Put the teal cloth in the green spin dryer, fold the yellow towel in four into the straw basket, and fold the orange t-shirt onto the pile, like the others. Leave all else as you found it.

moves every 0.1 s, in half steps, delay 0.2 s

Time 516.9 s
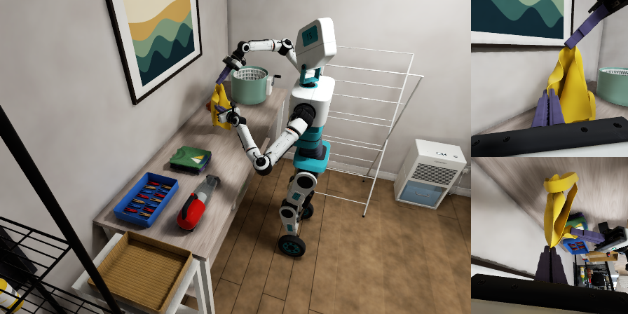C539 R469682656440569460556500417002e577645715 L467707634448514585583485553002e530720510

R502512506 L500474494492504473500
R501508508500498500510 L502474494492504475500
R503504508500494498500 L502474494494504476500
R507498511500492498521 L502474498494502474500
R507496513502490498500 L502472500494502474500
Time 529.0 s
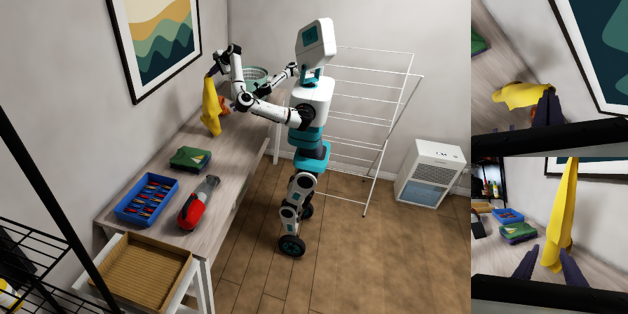C539 R490727663413531461460500591050e600692743 L457667652442568544457428555002e508663561

hold
hold
hold
hold
hold
hold
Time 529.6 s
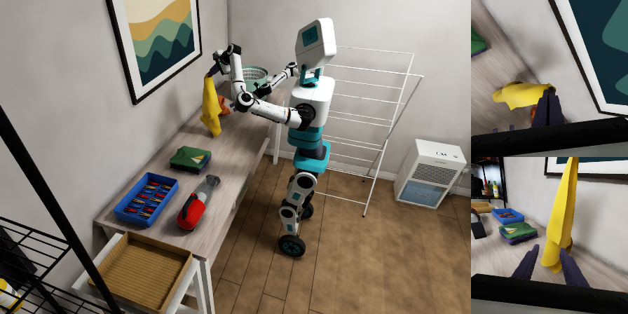C539 R490727663413531461460500591050e600692743 L457667652442568544457428555002e508663561

hold
R496502500500496502503
R490504501500492504497
R484504503498490504500
R482502503496488504496
R482502503496486506500
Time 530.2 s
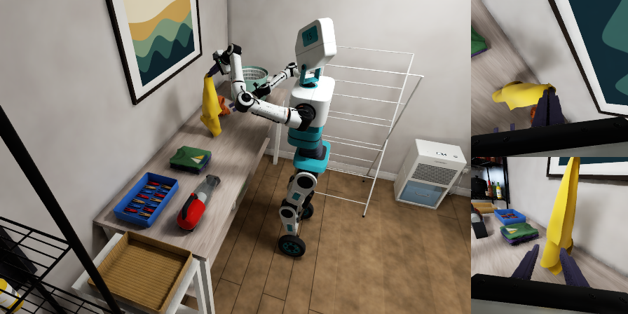C539 R488728663414529457455500589053e600693743 L457667652442568544457428555002e508663561

R482504503498486506500
R482504503498488506500
R482502503496488506497
R482504503496486506500
R482504503498486506500
